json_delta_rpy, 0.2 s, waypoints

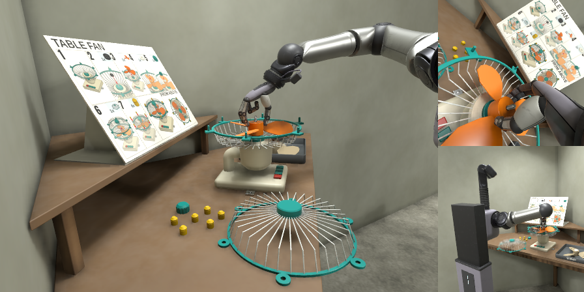R 485 -233 943, 0 0 -100, 96 27 0, 37, tips 13 14 104, 19 63 105, 5 63 105, -8 36 47. Base. Camera 349 541 1096, 30 -92 -27, -95 -30 -4

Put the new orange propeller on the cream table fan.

{"arm": {"position": {"x": -0.4, "y": 0.0, "z": 0.2}, "grip": 0.27, "thumb": {"thumb_x": 0.5, "thumb_y": 10.0, "thumb_z": -1.0}, "index": {"index_x": -0.5, "index_y": -5.0, "index_z": -0.5}, "middle": {"middle_x": 0.0, "middle_y": -5.5, "middle_z": -1.0}, "ring": {"ring_x": 0.0, "ring_y": -0.8, "ring_z": 0.6}}, "base": {"forward": -0.1, "left": 0.1, "turn_left": 0.0}}
